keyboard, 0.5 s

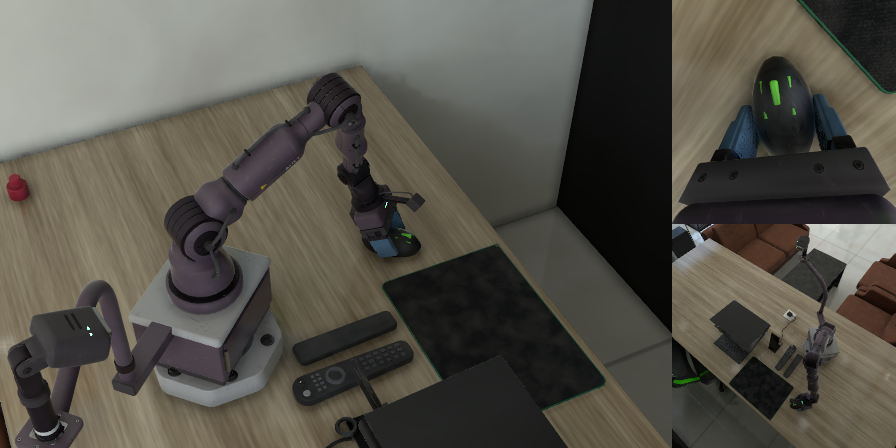R 82 1389 1405, 40 91 -10, -25 0 -97, 61. Camera 1410, -1 69 72, 100 2 0

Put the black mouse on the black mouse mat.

> d10 r36 s11 e1 x7
